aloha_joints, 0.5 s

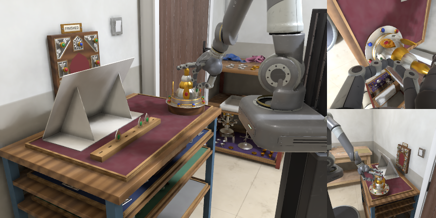R joints 30 3 -39 142 52 16 -77, 268 -397 146, 32 -36 -87, 58 -65 49, 0, tips 0 4 168, 30 126 155, 0 22 180, -30 127 155. Torso joints 764. Base. Camera 409 871 486, 2 -94 -34, -100 -2 0
[0.516, 0.061, -0.685, 2.472, 0.915, 0.284, -1.340, 0.00, 0.000, 0.004, 0.168, 0.030, 0.126, 0.155, 0.000, 0.022, 0.180, -0.030, 0.127, 0.155, 0.764, 0.000, 0.000, 0.000]

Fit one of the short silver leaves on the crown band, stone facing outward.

[0.570, 0.100, -0.638, 2.487, 1.168, 0.279, -1.598, 0.00, 0.000, 0.009, 0.166, 0.030, 0.126, 0.155, 0.000, 0.006, 0.174, -0.030, 0.127, 0.155, 0.764, 0.000, 0.000, 0.000]
